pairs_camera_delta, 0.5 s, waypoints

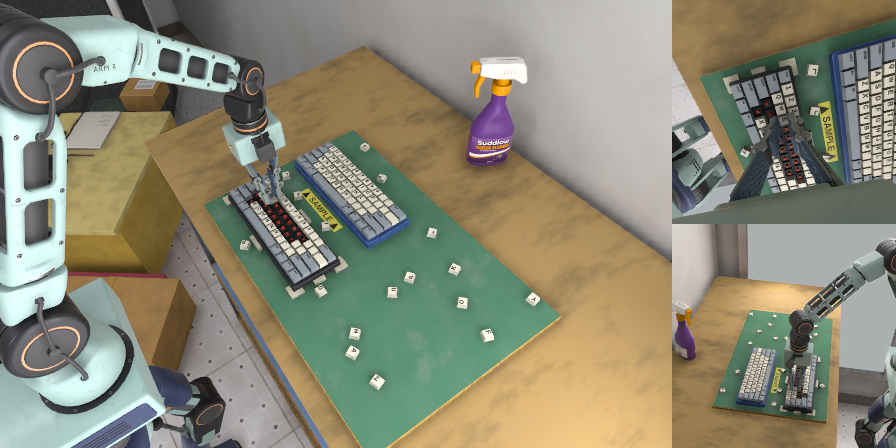R -139 -68 1006, 8 63 77, 83 -47 29, 15. Base. Camera 1754, -8 -63 -77

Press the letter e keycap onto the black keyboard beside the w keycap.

position x=-1 y=-2 z=-2 grip=+7 | base forward=+0 left=+0 turn_left=+0.0
